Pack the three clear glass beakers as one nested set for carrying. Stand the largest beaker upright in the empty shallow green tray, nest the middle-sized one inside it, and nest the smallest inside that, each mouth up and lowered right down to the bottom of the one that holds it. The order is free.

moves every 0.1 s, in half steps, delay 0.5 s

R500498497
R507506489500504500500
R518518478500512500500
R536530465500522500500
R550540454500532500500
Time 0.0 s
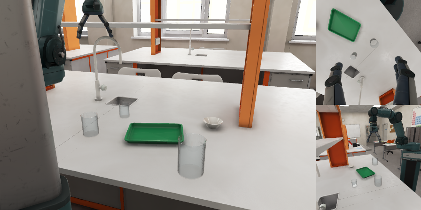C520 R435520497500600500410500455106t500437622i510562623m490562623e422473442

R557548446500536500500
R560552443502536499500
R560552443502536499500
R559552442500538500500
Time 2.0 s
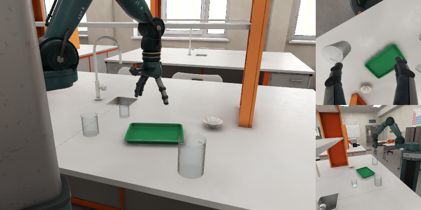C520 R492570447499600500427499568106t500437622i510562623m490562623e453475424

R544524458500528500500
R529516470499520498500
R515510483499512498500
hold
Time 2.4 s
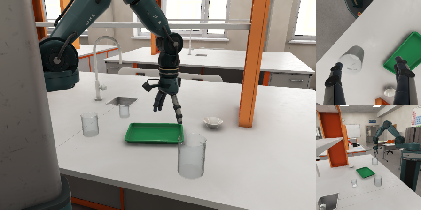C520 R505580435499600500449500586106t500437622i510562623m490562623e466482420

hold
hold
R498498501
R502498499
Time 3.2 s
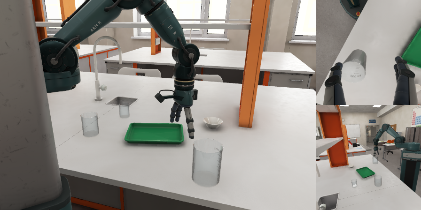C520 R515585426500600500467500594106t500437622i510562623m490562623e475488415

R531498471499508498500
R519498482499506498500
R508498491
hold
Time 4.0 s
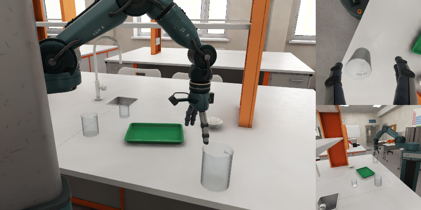C520 R525585417500600500476500597106t500437622i510562623m490562623e480492410

R495498504
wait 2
R499500498
R511504491500502500500
R525510480500506500500
R538518473500508500500
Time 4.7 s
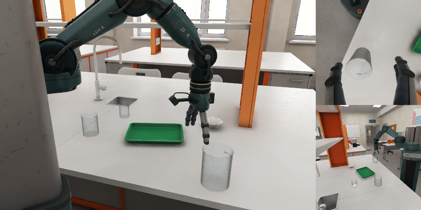C520 R525585417500600500476500597106t500437622i510562623m490562623e480492409

R541524471500508500500
R534532481
R524536494
R515540503
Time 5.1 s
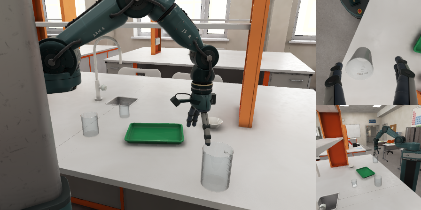C520 R527586416500600500478500597106t500437622i510562623m490562623e481493409

R514540505500502497500
R512534503
R510528503
R504516502
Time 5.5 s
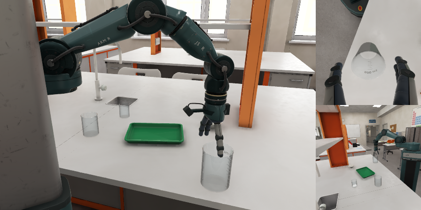C520 R536592411499600500482500598106t500437622i510562623m490562623e487502405

hold
hold
Rt500504500i500496500m500496500
Rt500505500i500495500m500495500
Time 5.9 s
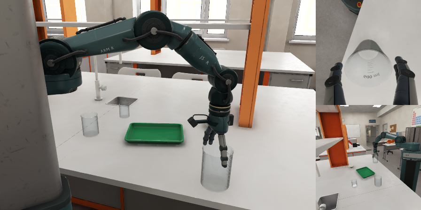C520 R539601411500600500483500599106t500437622i510562623m490562623e491511405

hold
Rt500504500i500496500m500496500
Rt500504500i500496500m500496500
Ri500496500m500496500
Rt500503500i500496500m500496500
Rt500503500i500496500m500496500
Ri500496500m500496500
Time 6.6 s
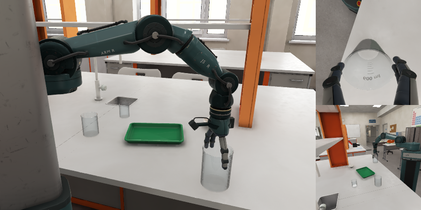C520 R540602412500600500483500598103t500441623i510558624m490558624e491513405

Rt500503500i500496500m500496500
Rt500503500i500496500m500496500
Rt500502500i500500499m500496500
Rt500513501i500491501m500491501
Rt500528500i500479501m500479501
Rt500540496i500468499m500469499
Rm500468498
Rt500540494i500467497m500466497
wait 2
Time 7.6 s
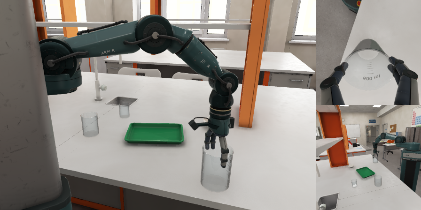C520 R540602412500600500483500598085t500449622i510549623m490549623e491513405

R495476504
R491454512
R481436528
R468430547
R456452570
R448480586
R446494593
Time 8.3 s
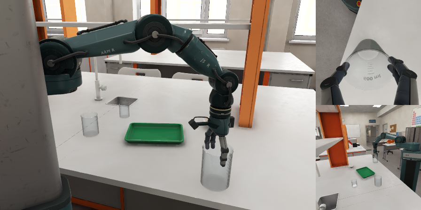C520 R540600412500600500483500598082t500452623i510548623m490548623e491512406

R444496594
R443498593
R444498591
R444498591
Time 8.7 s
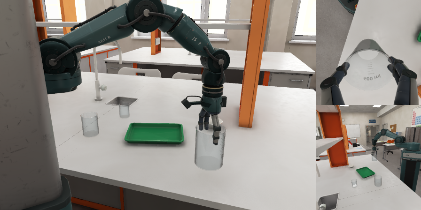C520 R534588422501600500483500598082t500452623i510548623m490548623e485501412

R444496594
R444498594500498500500
R444498591
R444498591
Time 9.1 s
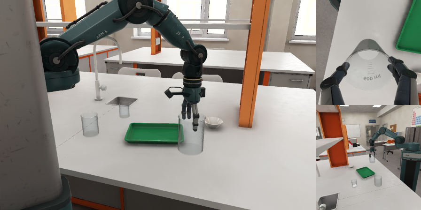C520 R522587442501600500483500599082t500452623i510548623m490548623e477497425

R444498591501500502500
R446500587
R450506582
R461524563
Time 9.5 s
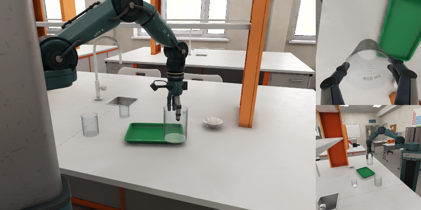C520 R510587463501600500482500598082t500452623i510548623m490548623e470497438

R475540542
R486546521
R493542508
R497530502
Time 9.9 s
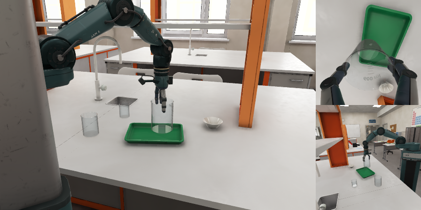C520 R498588483500600500482500598082t500452623i510548623m490548623e462500450

R497520500t500530497i500474499m500474499
R498510497t500510501i500491501m500491501
Rt500499500i500501500m500501500
Rt500498500i500502500m500502500
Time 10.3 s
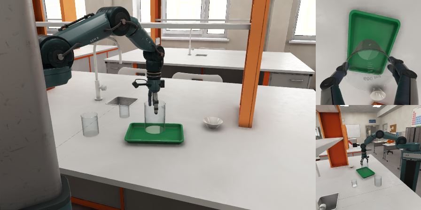C520 R491596494500600500482500598082t500452623i510548623m490548623e459508457

Rt500497500i500503500m500503500
Rt500497500i500504500m500504500
Rt500490500i500512500m500511500
Rt500490500i500509500m500508500
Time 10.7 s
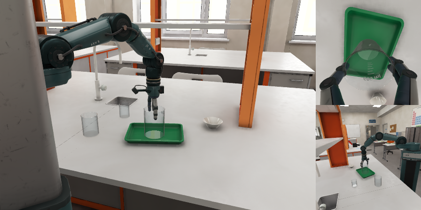C520 R491601494500600500482500598083t500451622i510548623m490549623e460511458

Rt500493500
Rm500501500
hold
R499498498
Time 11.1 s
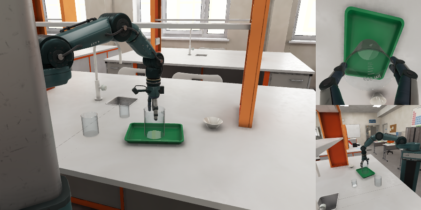C520 R491601494500600500482500598090t500448622i510552623m490552623e460512458

hold
hold
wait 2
R499498496
hold
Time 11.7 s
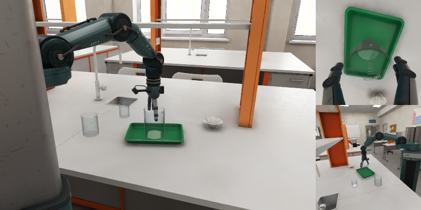C520 R491601494500600500482500598106t500438622i510561623m490561623e460512458

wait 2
R499476498
R497450500t500505500i500496500m500496500
R489430509502500499500t500513500i500488500m500488500
R479424522506502501500
R457448546510504503500t500510500i500489500m500489500
R439480568514506502500t500506500i500489500m500489500
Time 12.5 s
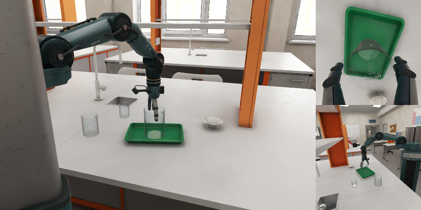C520 R491601494500600500482500598106t500438622i510561623m490561623e460511458

R430496580517506502500t500505500i500489500m500489500
R430502582518506504500t500505500i500489500m500489500
R431512581517506502500t500506500i500489500m500489500
R433520577517506502500t500507500i500489500m500489500
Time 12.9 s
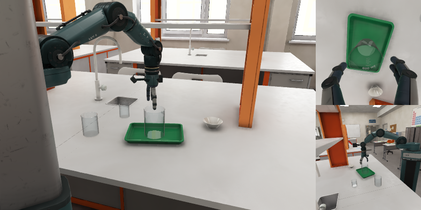C520 R490589496500600502482498598093t500446623i510553624m490553624e456502457

R434530574518506501500t500508500i500488500m500488500
R437540572518506501500t500509500i500488500m500488500
R440546567516506501500t500508500i500488500m500488500
R449548558514506502500t500509500i500494500m500494500
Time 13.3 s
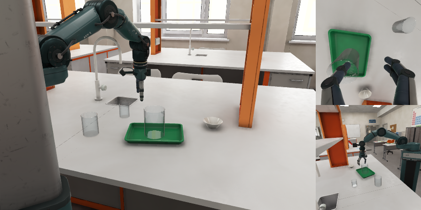C520 R475585514498599514487486598069t500455623i510539624m490539624e448502462

R462540542511504501500t500512499i500494499m500494499
R477530526507502499500t500512500
R490516510t500504499i500496499m500496499
Rt500512496i500487497m500487497
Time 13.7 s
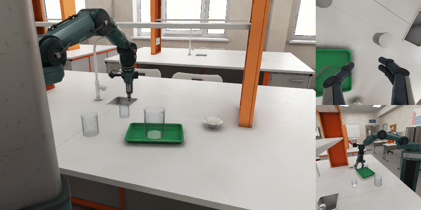C520 R460592531498596526492474596048t500464623i510526624m490526624e440509470

R499498498503500500500t500504499i500499500m500499500
Rt500514496i500492497m500492497
R500496497t500499502i500505501m500505501
R500500497t500498502
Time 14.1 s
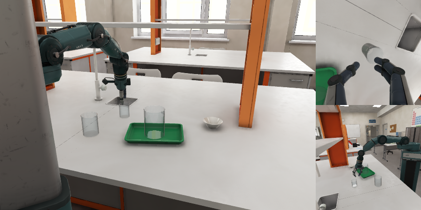C520 R451601541498594533495467594028t500476622i510518623m490518623e435520475

R503512500
R505522504
R504526505
R501526502
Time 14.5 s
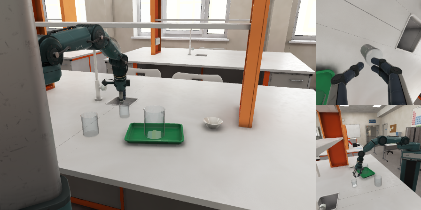C520 R451602542498594534496466594014t500483620i510512622m490512622e434521475

R499522498
R500518497
R500510497
hold
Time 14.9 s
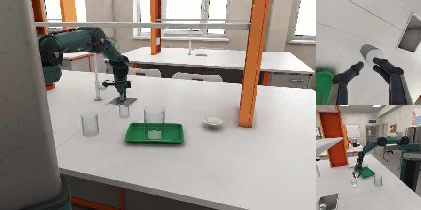C520 R452605543498594534496466594018t500483622i510516623m490516623e435524475

hold
R498498497t500504500i500497500m500497500
Rt500505500i500496500m500496500
Rt500505500
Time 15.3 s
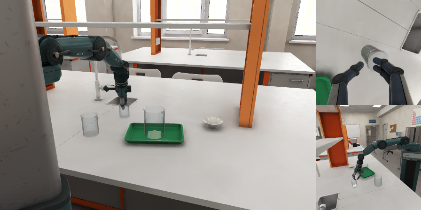C520 R452610543498594534495466594019t500483622i510516623m490516623e435531475

Rt500505500i500496500m500496500
Rt500505500i500496500m500496500
Rt500505500i500496500m500496500
Rt500505500i500496500m500496500
Rt500500499i500501500m500496500
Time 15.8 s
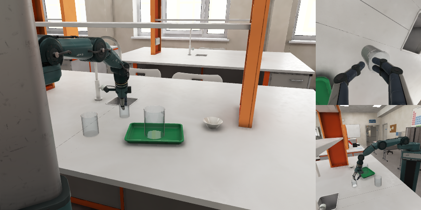C520 R452611543498594534496466594013t500486622i510514623m490514623e435532475

Rt500507497i500495498m500496498
Rt500519489i500485493m500486493
Rt500529480i500476487m500479488
Rt500530477i500475485m500477486
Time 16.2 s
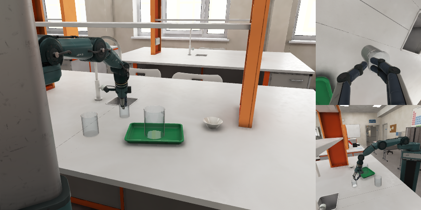C520 R452611543498594534496466594005t500491623i510510623m490510623e435532475

Rt500529478i500475485
Rt500528479
hold
hold
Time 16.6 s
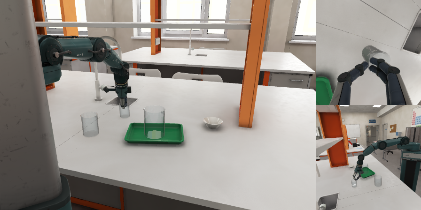C520 R452611543498594534496466594002t500493622i510510623m490508622e435532475

R498478497
R498456494
R491438485499498498500
R482428471496498498500
R473420458494496499500
R464420447493496501500
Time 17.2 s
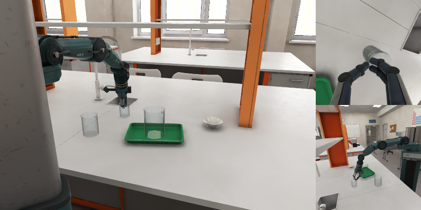C520 R452611543498594534496466594000t500495621i510509622m490508622e435532475

R457430438491494502500
R452444428490494500500
R447462419489494499500
R444478415489494499500t500527480i500474485m500477486
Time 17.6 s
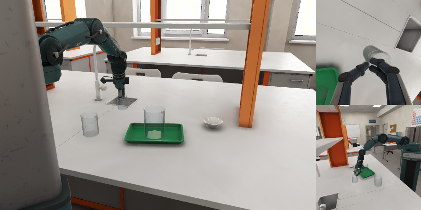C520 R449597539499594533494467594000t500495621i510509622m490508622e434516474

R441490414487492500500
R443498413487492500500
R446500418490494500500
R450500425490494500500
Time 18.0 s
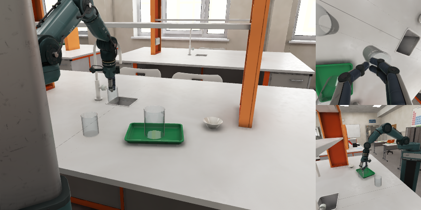C520 R440583525498596527490472596000t500495621i510509622m490508622e428495467

R460502442492496499500
R475506461494496499500
R490504480
R497500492
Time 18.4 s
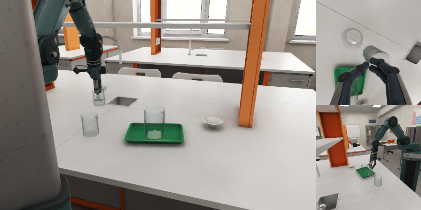C520 R428581506497598520485480597000t500495621i510509622m490507622e421483459

hold
hold
R500510497496500501500
R502522496493500501500
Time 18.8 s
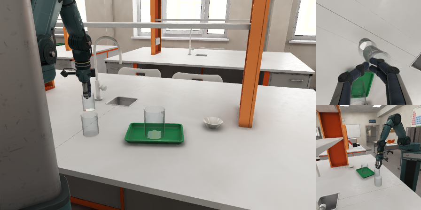C520 R420582495498599515482484597000t500495621i510509622m490507622e416479455

R500528497
R500528500
R500530497
R502532496
R501536494
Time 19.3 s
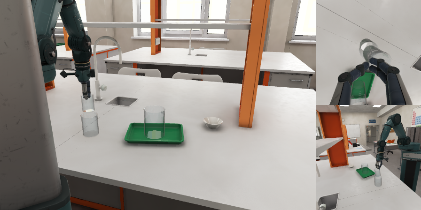C520 R420583495497599514482486597000t500495621i510509622m490507622e416479455

R501538494t500527481i500474484
R501534494
R501526494
R499520496
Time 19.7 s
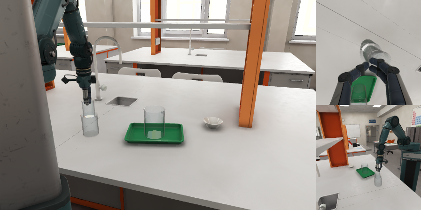C520 R420590495497599512481488598000t500495621i510509622m490507622e417484460

R499514496
R499508496
hold
hold
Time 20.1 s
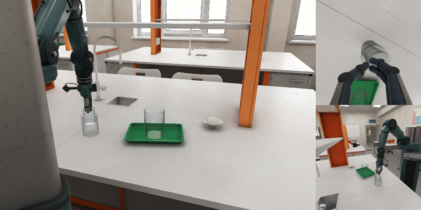C520 R421599494497599511481488598000t500495621i510509622m490507622e419489465

hold
R500498500t500515492i500486493m500487494
R498498501t500501500i500499500m500499500
R498498504t500499500i500501500m500501500
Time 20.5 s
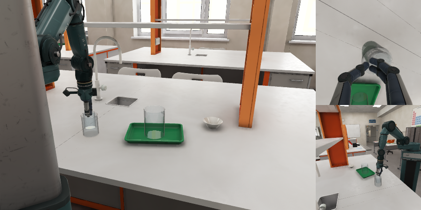C520 R421602494497599512482488598000t500495621i510509622m490507622e419492467

R498496504t500498500i500503500m500503500
R500494503t500498499
R500490503t500499499
R499482498m500501500
